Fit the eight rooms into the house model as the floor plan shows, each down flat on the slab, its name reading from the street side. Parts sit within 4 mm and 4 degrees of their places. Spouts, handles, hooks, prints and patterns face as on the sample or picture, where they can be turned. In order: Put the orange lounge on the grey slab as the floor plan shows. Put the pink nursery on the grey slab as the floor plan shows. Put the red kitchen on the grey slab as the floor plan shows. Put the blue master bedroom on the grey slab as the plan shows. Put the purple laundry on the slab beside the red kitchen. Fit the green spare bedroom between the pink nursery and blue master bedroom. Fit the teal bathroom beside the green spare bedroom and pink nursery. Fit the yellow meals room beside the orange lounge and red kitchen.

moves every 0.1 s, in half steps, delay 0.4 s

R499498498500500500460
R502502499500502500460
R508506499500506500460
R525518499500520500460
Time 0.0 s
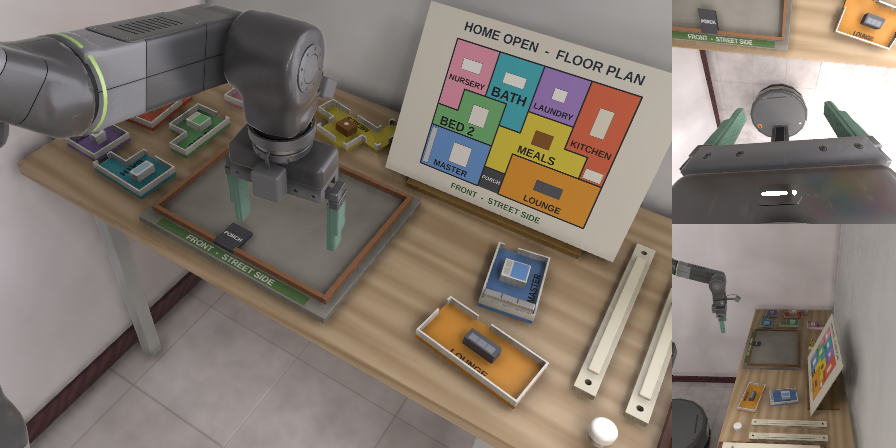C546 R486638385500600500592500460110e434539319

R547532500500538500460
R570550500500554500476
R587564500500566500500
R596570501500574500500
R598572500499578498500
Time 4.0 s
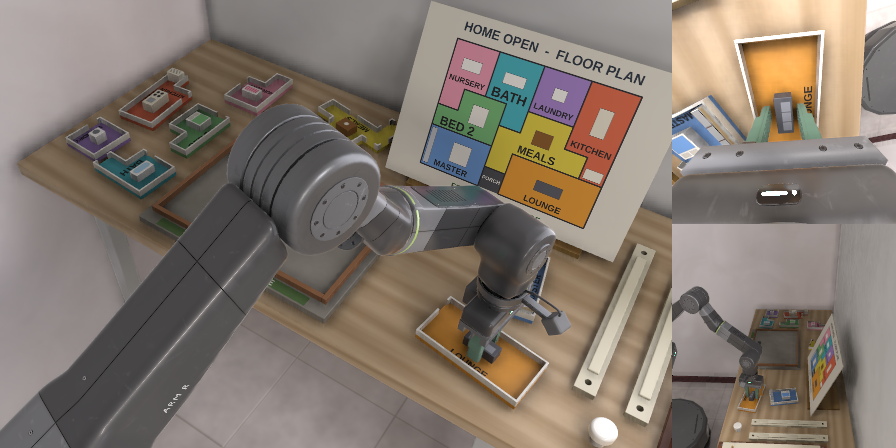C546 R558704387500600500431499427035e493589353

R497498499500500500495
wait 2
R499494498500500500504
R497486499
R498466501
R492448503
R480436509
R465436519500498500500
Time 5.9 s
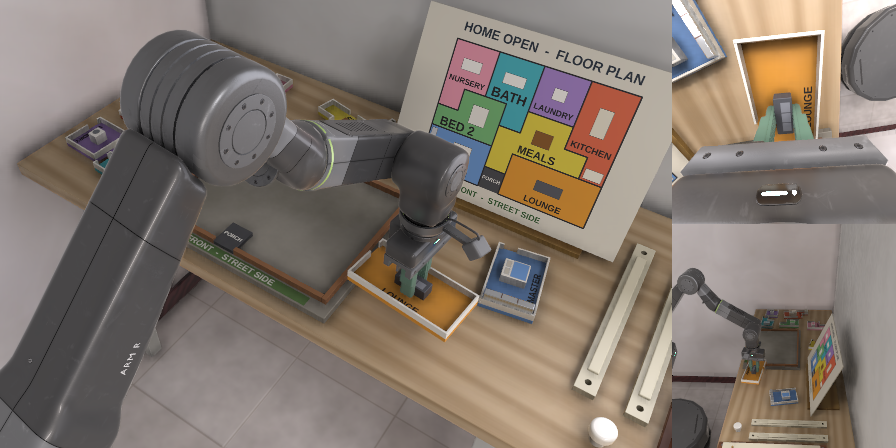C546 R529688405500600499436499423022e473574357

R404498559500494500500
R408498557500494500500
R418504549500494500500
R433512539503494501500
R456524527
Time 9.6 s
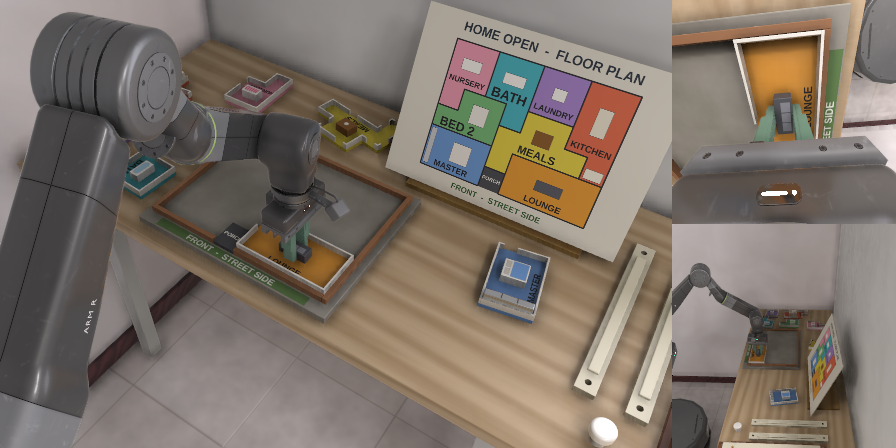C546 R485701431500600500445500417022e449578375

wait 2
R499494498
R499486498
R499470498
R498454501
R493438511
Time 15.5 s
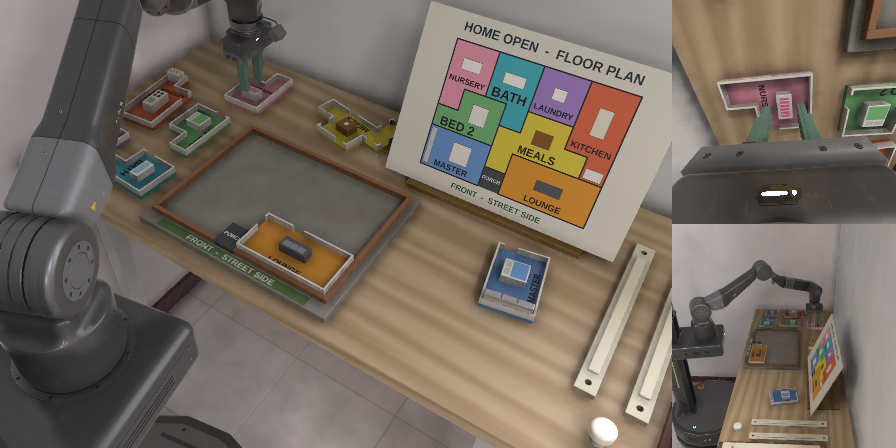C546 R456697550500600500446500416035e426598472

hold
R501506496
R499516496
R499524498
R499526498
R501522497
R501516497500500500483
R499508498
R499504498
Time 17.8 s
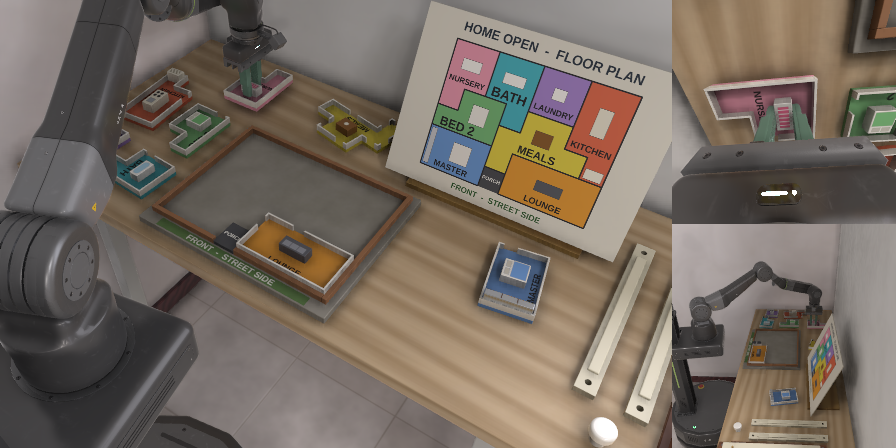C546 R456699550500600500446500416022e426599472

R506486459500430500500
R505494456500426500500
R505498456500424500500
R507496455500424500500
R505498456500424500500
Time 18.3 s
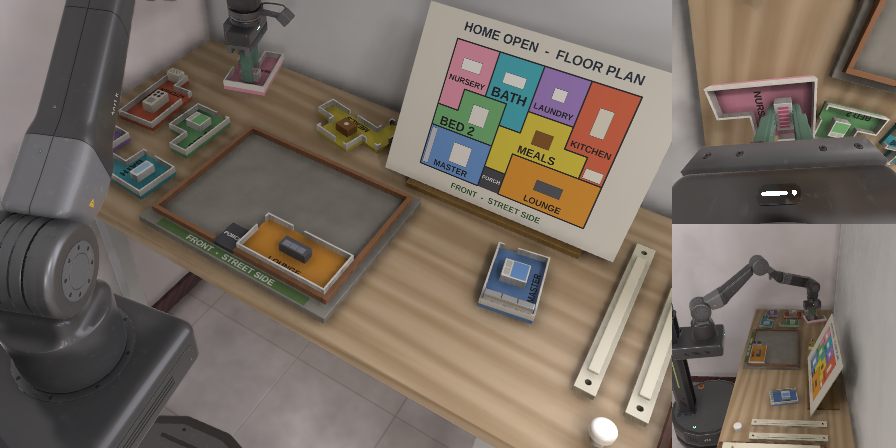C546 R457689544499600500481500402022e426589467

R505498456500424500500
R505498456500424500500
R507498455500424500500
R507498455500424500500
R505498456500422500500
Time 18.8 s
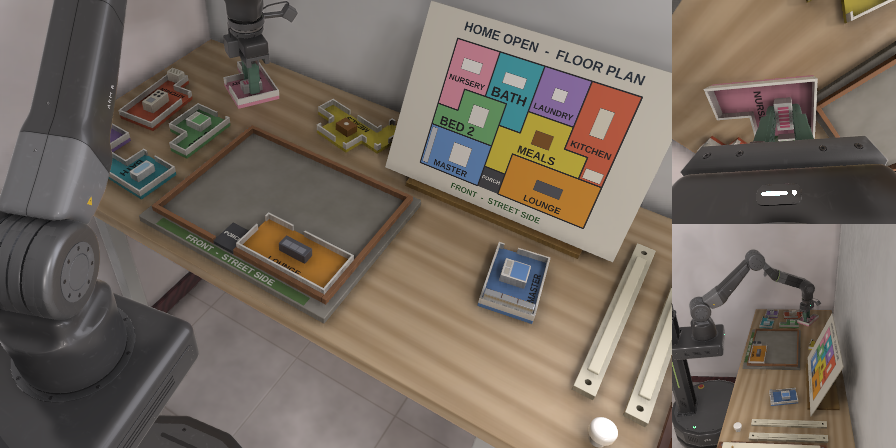C546 R458688531500600500554500416022e427579460

R505496456500422500500
R505498456500424500500
R505498456500424500500
R505498456500424500500
R507498455500422500500
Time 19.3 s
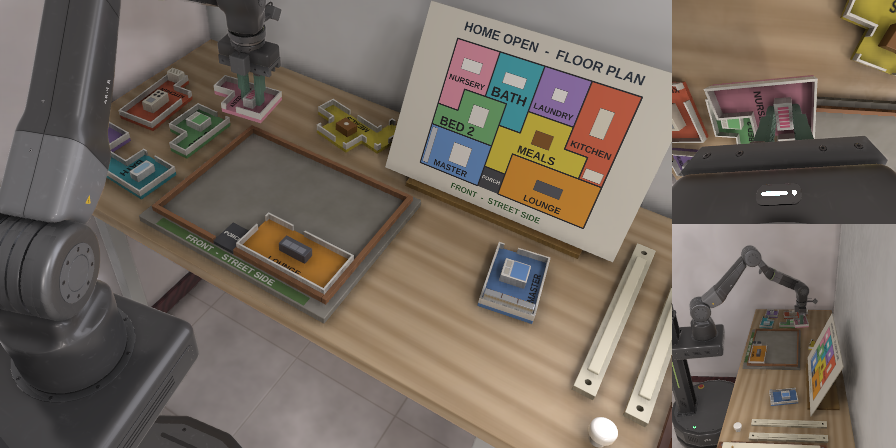C546 R460688521500600500594500465022e428574455

R507498455500422500500
R506498457500424500500
R504498458500426500500
R503504463500436500500
R504510469500448500500
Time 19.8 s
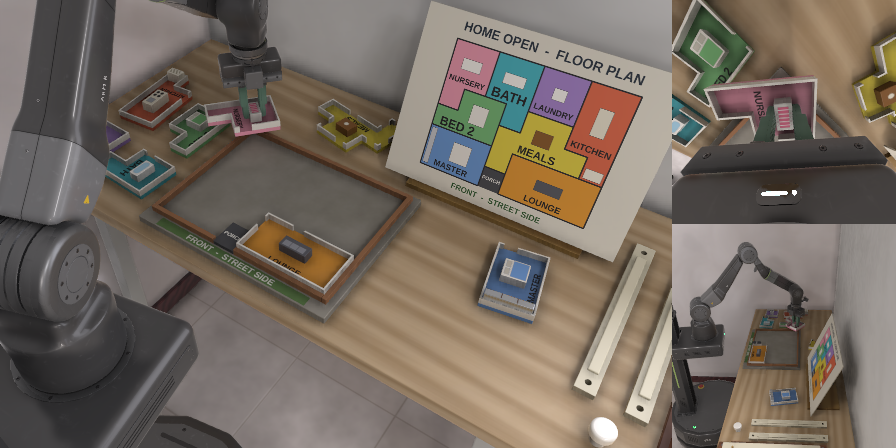C546 R462688509500600500591500541022e429567448

R503524480500464500500
R502532489500480500500
R500528494
R499516498
R499506498500500500500
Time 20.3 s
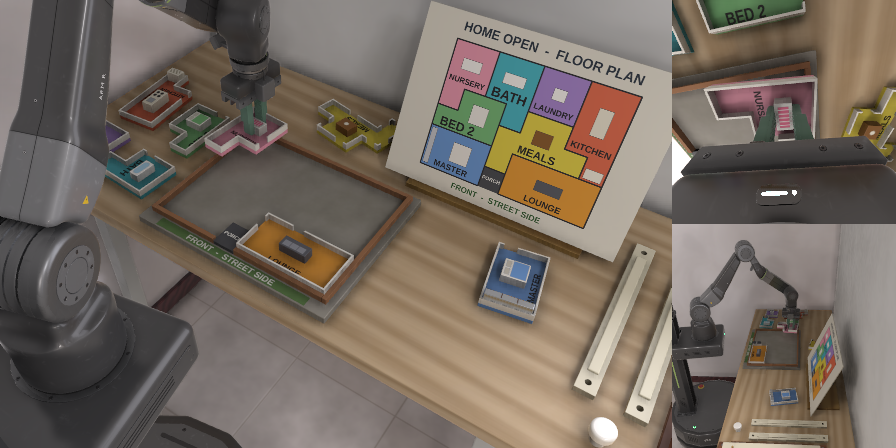C546 R463691500500600500558500581022e430565446

hold
R499498498
hold
hold
R497502499
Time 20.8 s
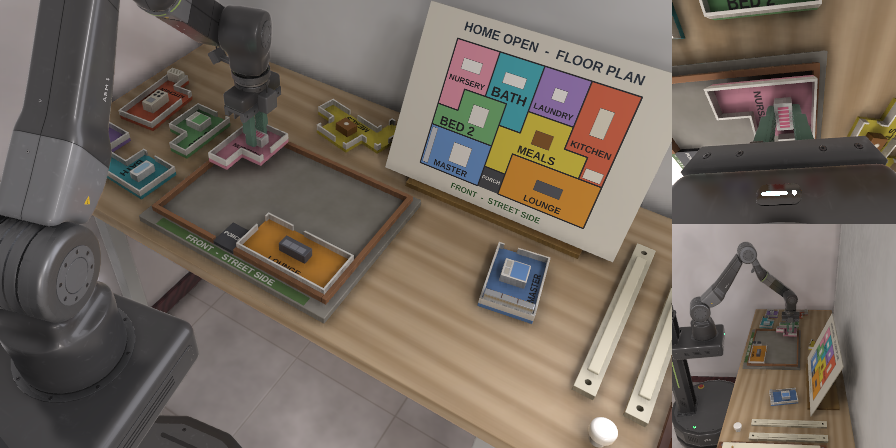C546 R463695500500600500555500583022e431567448

R496506499
R496510499
R497512499
R501514502
R499516504
R499514503
R498508501
R499502498
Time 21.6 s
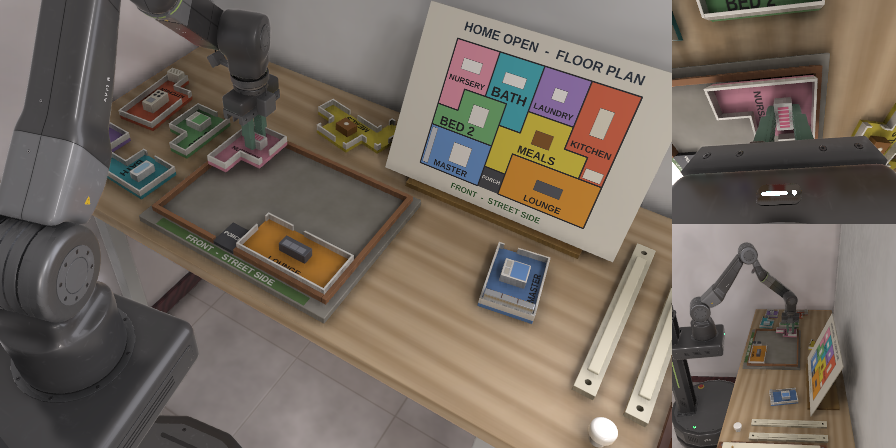C546 R462698500500600500555500583022e431568449

hold
hold
R499502498499500498513
hold
hold
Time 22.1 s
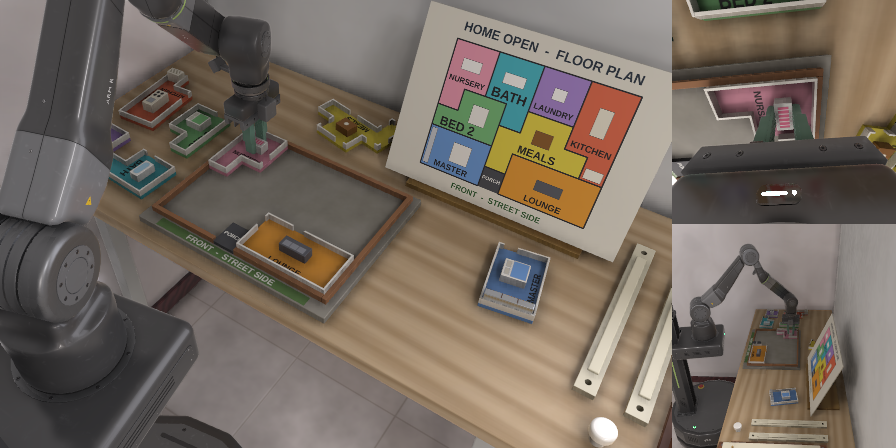C546 R462701501500600500555500583022e432570451

hold
hold
R500498500500500500500
hold
hold
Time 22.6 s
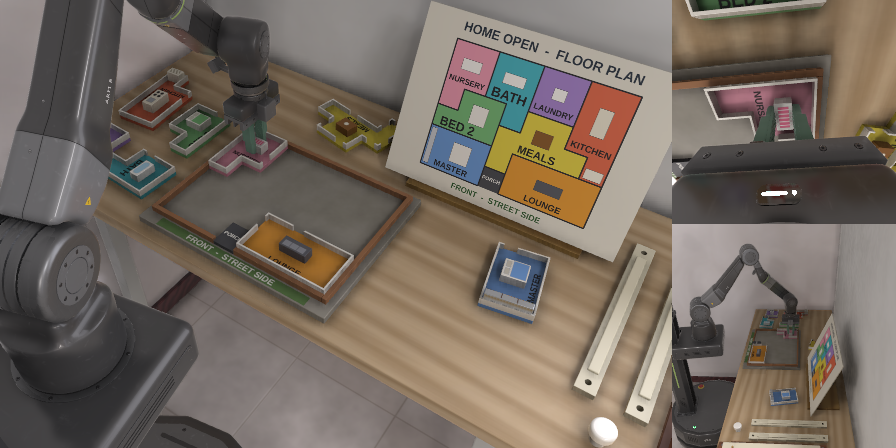C546 R462701501501600500555500583022e431570451

hold
R499492498
R499484498
R496468499
R489456504501500502532
R473456519
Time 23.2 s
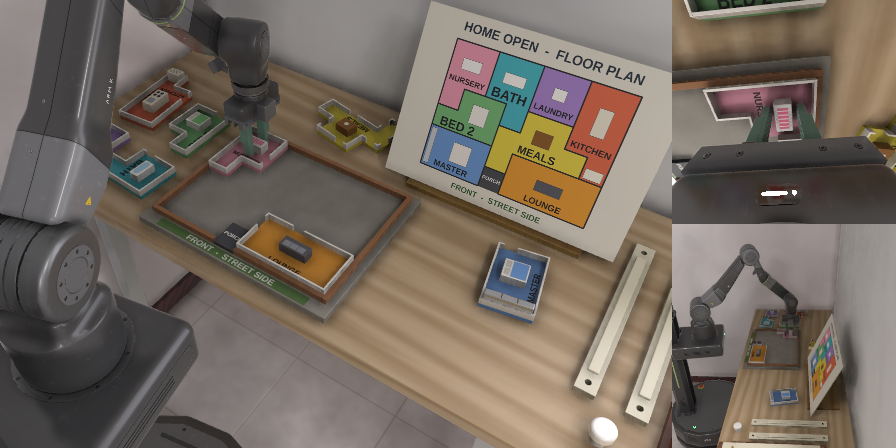C546 R462701501501600500555500583035e431570451

R452466532501498502500
R427480550503496503500
R411490560504496505500
R403498567504496505500
R401500568502496506500
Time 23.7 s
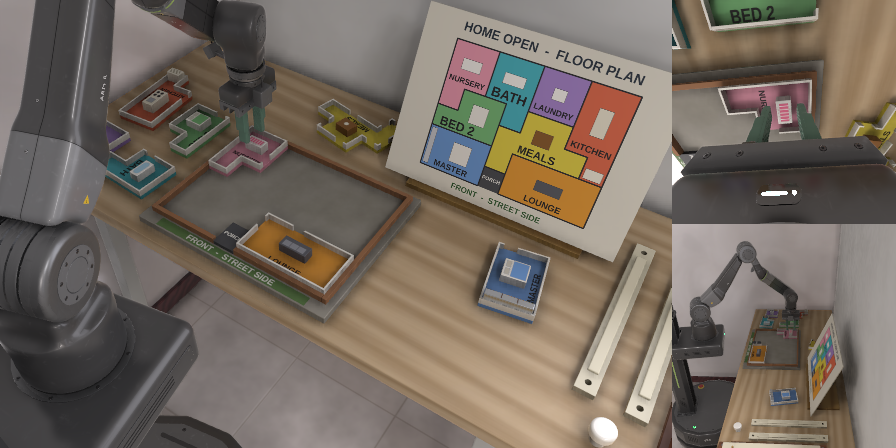C546 R460693502500600500555500583035e429566448

R401500568503496508500
R401498568505496507500
R401498568505496507500
R403498566504498505500
R413502560504498505500
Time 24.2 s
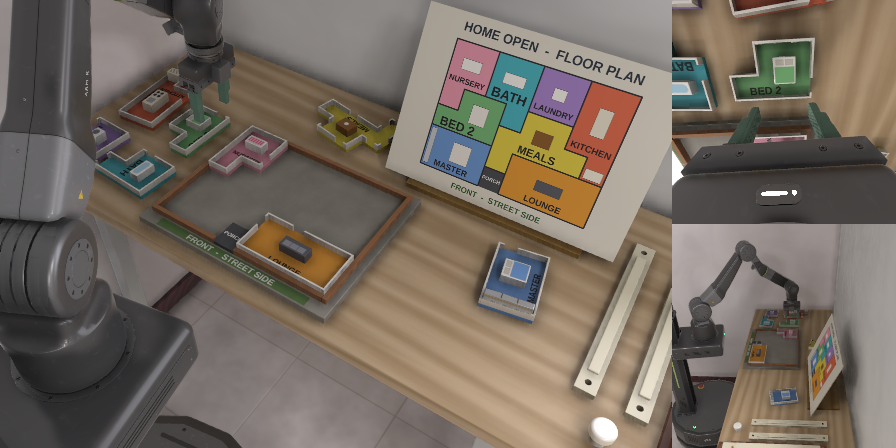C546 R437691518496600502552500585067e417569452

R428506548502498506500
R452516532501498504500
R475526518
R491524505503498501500
R498514501
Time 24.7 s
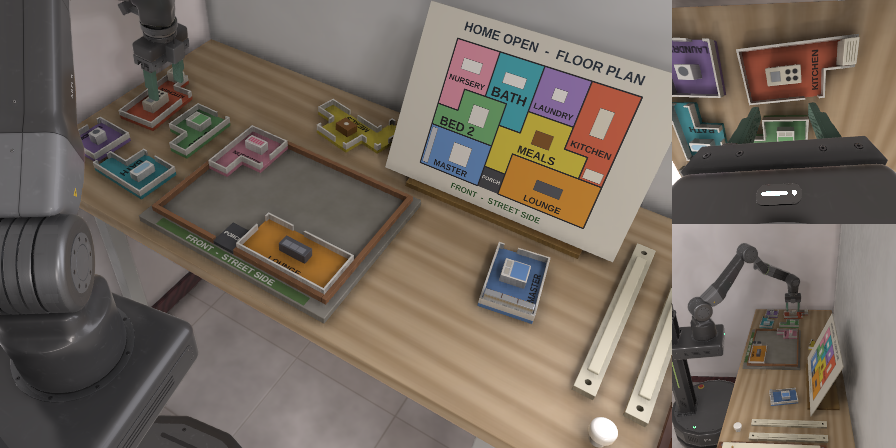C546 R409691538491599505550500587067e403579461

hold
hold
R501498497
hold
R501500497
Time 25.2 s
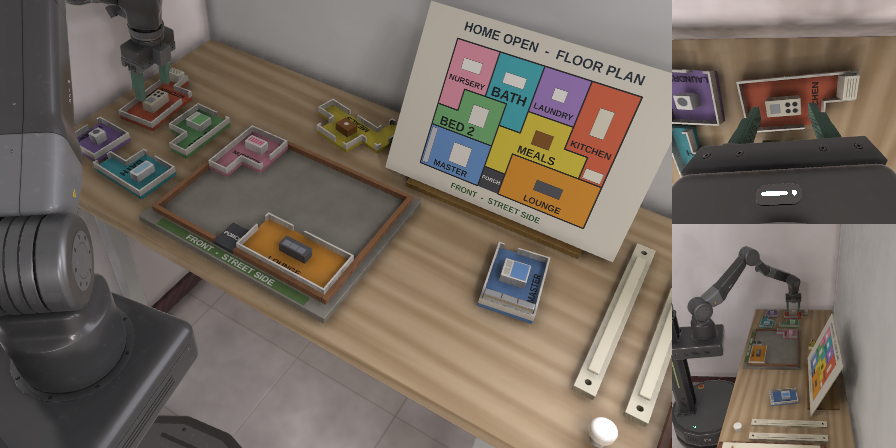C546 R404696541489599506549500587067e401582463

R502508495
R502516495
R502524495
R501528496
R501524497
R499518498500500500483
R501510497
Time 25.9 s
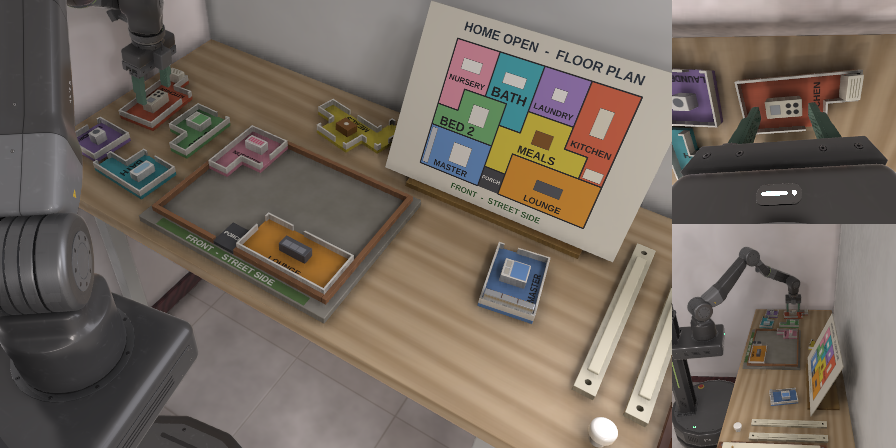C546 R404698541489599506549500587067e401583464

hold
R501498497
hold
hold
hold
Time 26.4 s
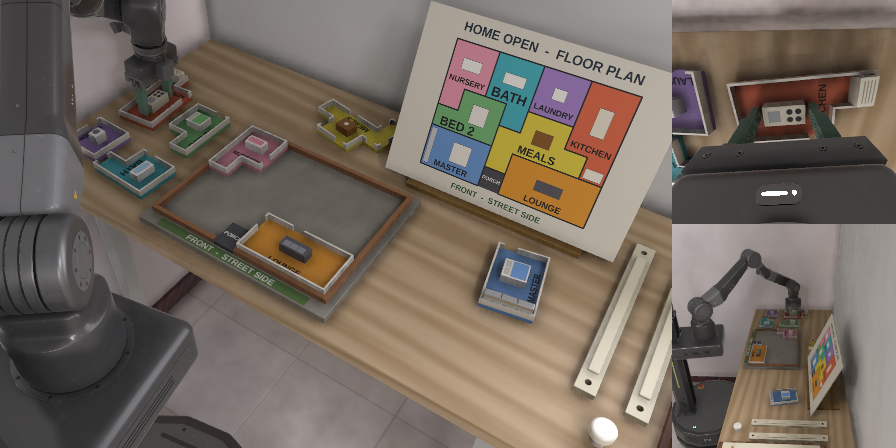C546 R404704541489599506549500587067e401587466

R499498498500500500495
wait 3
R501492497500500500504
R501484497
R504464499503502501500
R507446495503504501500
R520434484500514500500
R535434472500528500500
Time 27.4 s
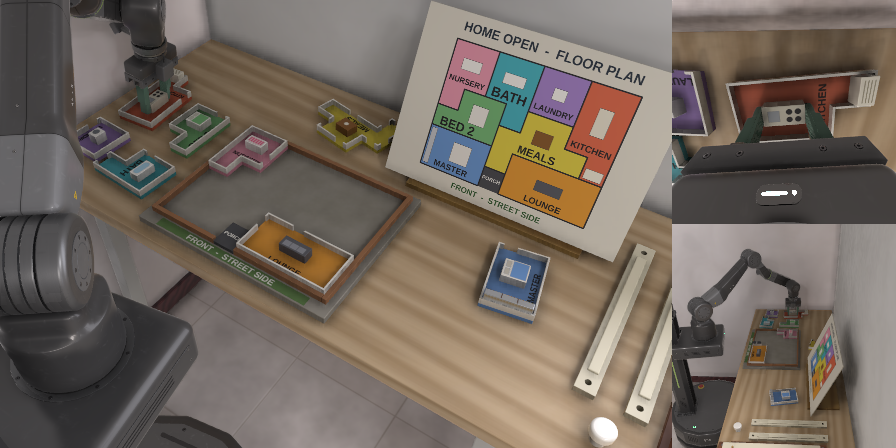C546 R404704541490599505549500587054e401587466

R558452455500548500500
R577472444500562500500
R587486436500572500500
R592492432500576500500
R593496430500576500500
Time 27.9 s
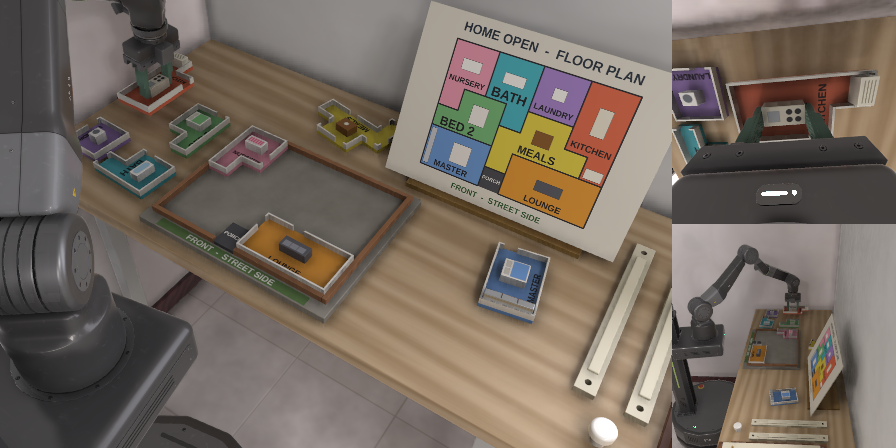C546 R408692538490599507558500581054e403577460

R593498430499576498500
R593498428499576498500
R593496428500576500500
R593496428500578500500
R593498430500578500500
